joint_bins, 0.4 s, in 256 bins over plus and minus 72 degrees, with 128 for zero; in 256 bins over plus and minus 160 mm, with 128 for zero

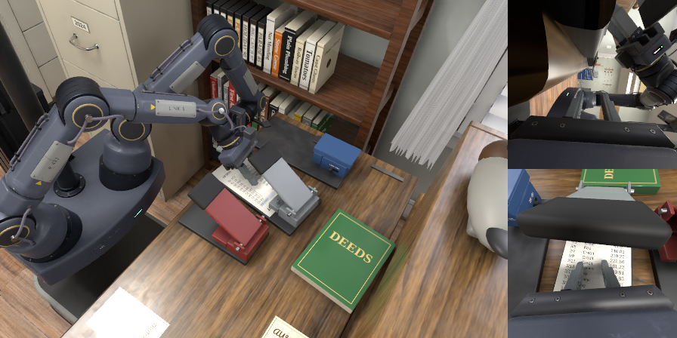R joints -72 66 -15 67 -37 50 79, 439 291 31, 63 6 -78, 9 -100 0, 33. L joints 50 38 -18 101 38 111 -77, 275 343 16, 13 -99 0, 0 0 100, 33. Torso joints 315. Camera 790 -311 907, -33 55 -77, 83 56 4

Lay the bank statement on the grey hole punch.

130 129 128 126 128 128 126 77 128 128 128 128 128 128 128 77 128
